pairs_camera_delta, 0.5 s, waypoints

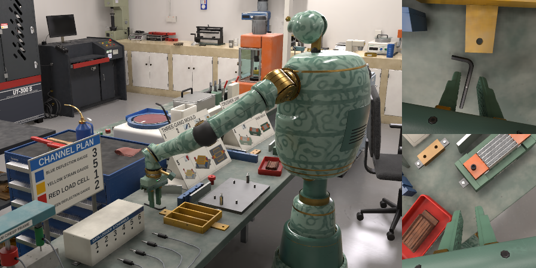R 475 0 2445, -23 76 61, 83 -17 53, 21. L -186 281 1961, 2 96 29, -65 23 -72, 26. Base. Camera 1669, -1 -96 -29

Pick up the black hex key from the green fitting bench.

R: position x=+0 y=+0 z=+0 | L: position x=+0 y=+12 z=+4 rotation rx=+0.0 ry=-0.1 rz=+0.3 | base forward=+0 left=+0 turn_left=+0.0
